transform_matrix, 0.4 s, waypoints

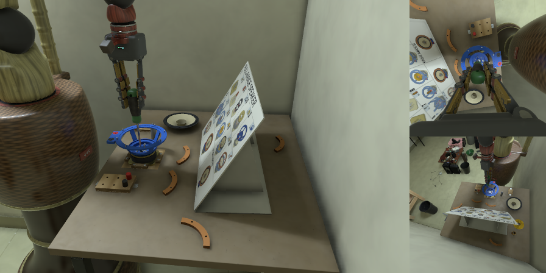R 399 10 211, 0 1 -100, -100 -3 0, 31. Camera 828 -681 539, -26 83 -49, 95 30 -1
matrix: 0.027 -1.000 0.003 0.399 -1.000 -0.027 0.007 0.010 -0.006 -0.004 -1.000 0.211; gripper: 0.031

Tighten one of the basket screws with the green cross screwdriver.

matrix: -0.835 -0.550 0.016 0.398 -0.550 0.835 0.015 0.010 -0.021 0.004 -1.000 0.210; gripper: 0.022
